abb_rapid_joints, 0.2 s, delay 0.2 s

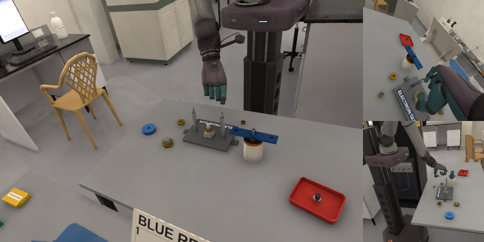R joints 29 53 28 125 -29 -21 -26, 449 70 140, 3 3 -100, 78 63 4, 17, tips 17 25 106, 17 70 108, 6 43 74, -10 40 65, -21 39 59. Torso joints 891. Base. Camera 1027 426 578, -58 -56 -60, -60 79 -15
MoveAbsJ [29.3,53.1,27.5,124.7,-28.6,-20.6,-26.3], vmax, fine, tool0;
g_MoveTo 17.1;
Set_thumb [16.9,24.5,106.0];
Set_index [16.8,69.8,108.0];
Set_middle [5.8,43.4,74.1];
Set_ring [-9.7,40.3,65.4];
Set_little [-21.4,39.2,59.0];
Set_torso [890.9];
Set_base [0.0,0.0,0.0];

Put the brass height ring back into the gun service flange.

MoveAbsJ [16.3,67.0,18.4,128.1,-18.3,-40.4,-34.7], vmax, fine, tool0;
g_MoveTo 17.2;
Set_index [16.4,70.0,108.1];
Set_middle [5.8,43.9,73.6];
Set_ring [-9.8,40.1,65.3];
Set_little [-21.2,39.4,59.2];
Set_base [-0.1,0.2,0.0];
